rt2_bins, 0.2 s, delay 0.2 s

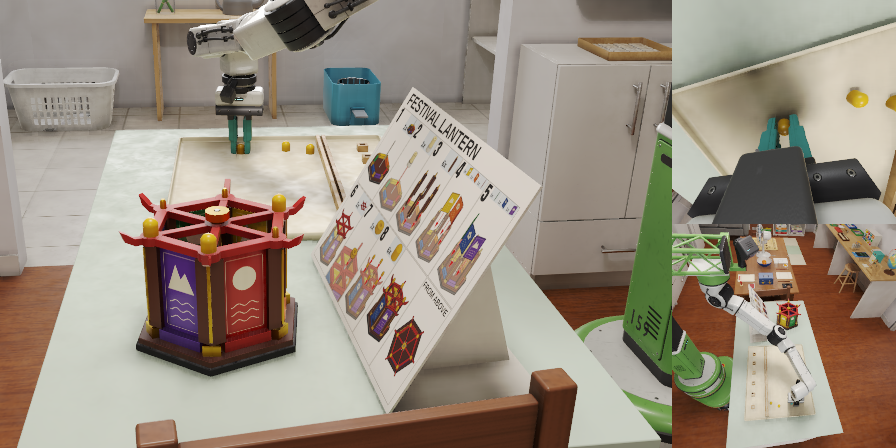R 706 -441 19, 0 0 -100, -99 12 0, 17. Base. Camera 773 1231 557, -15 -91 -39, -99 15 2

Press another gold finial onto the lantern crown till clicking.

0 128 133 140 128 128 128 255 128 128 128
